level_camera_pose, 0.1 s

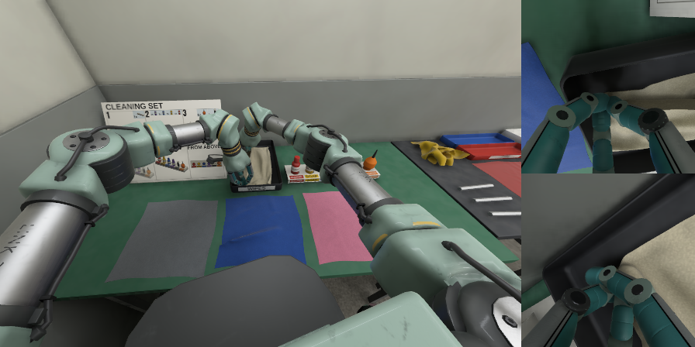R -66 476 679, -20 87 44, 43 49 -76, 19, tips 0 14 138, 1 -16 142, 21 6 136. L -63 470 459, 17 98 7, -41 0 91, 0, tips 0 4 148, 8 -2 148, 0 -8 145. Base. Head -17 43. Camera 505, 0 69 73, 100 0 0
R483619420480587544543549424019t500500500i500500500m500500500 L484618365517598507459500591000t500500500i500500500m500500500 B500500500 E500500

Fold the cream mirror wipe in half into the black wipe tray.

R483619420478587545542550424044t500508493i469498476m508477484 L483618364516598507459500591043t500470477i464518468m525522474
